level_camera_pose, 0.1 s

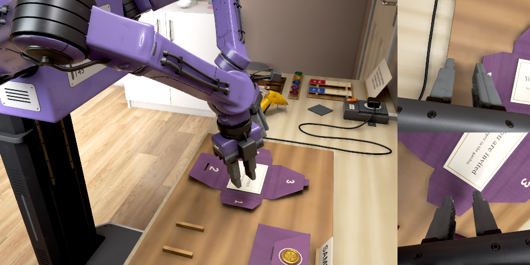R 89 479 639, 17 98 7, 86 -18 47, 28. L 165 489 861, 40 91 -13, -31 0 -95, 28. Base. Camera 551, -1 50 87, 100 2 0
R522620410517598507586482547028 L541622465540591487469500405028 B500500500

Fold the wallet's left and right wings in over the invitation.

R521620405521598500576483563028
